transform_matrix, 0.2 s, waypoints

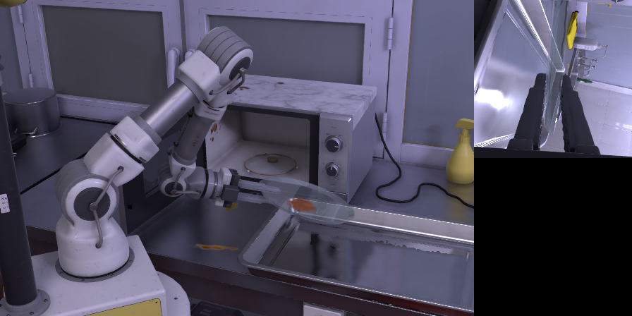R 166 -437 926, -12 -94 -31, -3 -31 95, 16. Camera -1095 114 1611, 86 -32 -39, -36 -93 -3
matrix: 0.993 -0.034 -0.117 0.166 -0.121 -0.309 -0.943 -0.437 -0.004 0.950 -0.311 0.926; gripper: 0.016

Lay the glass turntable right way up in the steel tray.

matrix: 0.965 -0.091 -0.246 0.074 -0.262 -0.332 -0.906 -0.500 0.001 0.939 -0.344 0.919; gripper: 0.000
